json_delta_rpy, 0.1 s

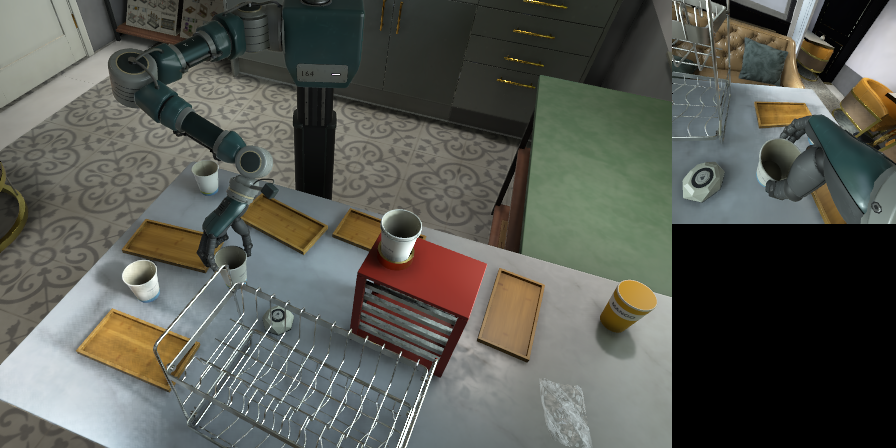R 588 -181 139, 28 13 -95, 55 -84 5, 64, tips 15 8 124, 24 87 125, 6 86 125, -10 41 58, -22 41 53. Base. Camera 1241 6 947, -69 5 -73, 2 100 5

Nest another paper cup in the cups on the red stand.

{"arm": {"grip": 0.50}}
